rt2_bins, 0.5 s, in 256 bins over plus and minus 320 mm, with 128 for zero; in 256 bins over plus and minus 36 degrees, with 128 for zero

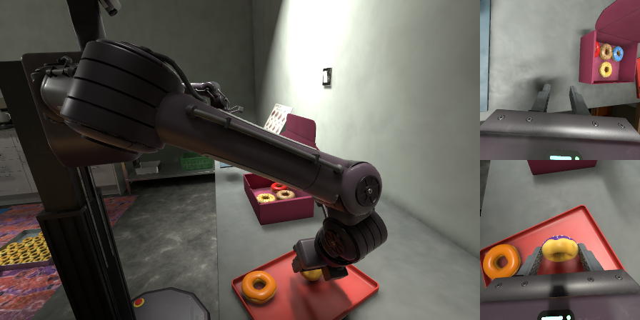R 516 -361 48, 3 58 -82, 100 -5 0, 65. L 472 308 169, 28 -40 -87, -7 -92 39, 35. Base. Camera 306 -732 431, 16 94 -31, 98 -19 -6

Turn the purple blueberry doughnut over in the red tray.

0 128 128 128 200 124 127 106 128 128 128 128 128 128 174 128 128 128
